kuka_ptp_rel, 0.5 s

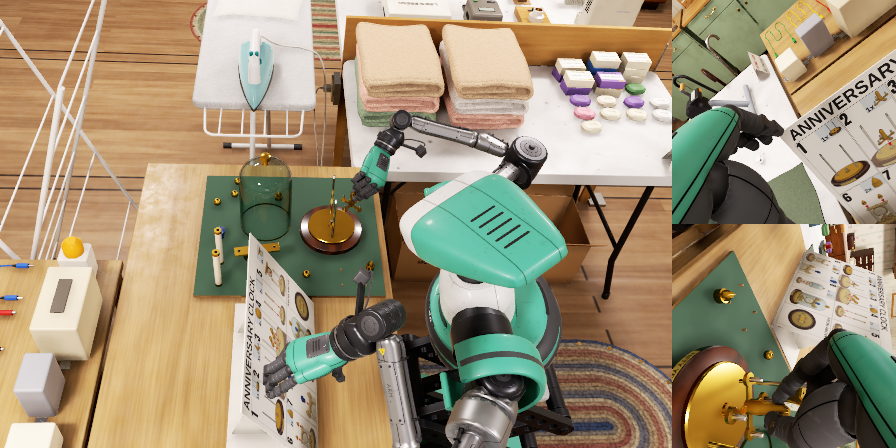R joints 108 143 -84 132 140 -74 -116, 289 -400 140, 60 1 -80, 2 100 3, 2, tips 15 33 124, 16 55 126, 7 45 65, -10 42 58, -22 41 52. L joints 109 61 -40 120 86 -115 51, 435 241 339, 0 0 -100, -100 0 0, 96, tips 15 12 123, 21 -106 124, 4 -106 125, -13 -107 122, -28 -104 102. Torso joints 140. Base. Camera 482 803 1336, -8 -67 -73, -100 4 7

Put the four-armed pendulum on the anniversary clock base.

R: PTP_REL {A1 -1.47, A2 -8.06, A3 -7.11, A4 -0.47, A5 -4.93, A6 11.22, A7 1.24}
R: GRIP(0.4)
L: PTP_REL {A1 -0.08, A2 0.29, A3 0.18, A4 0.13, A5 0.18, A6 0.07, A7 -0.07}
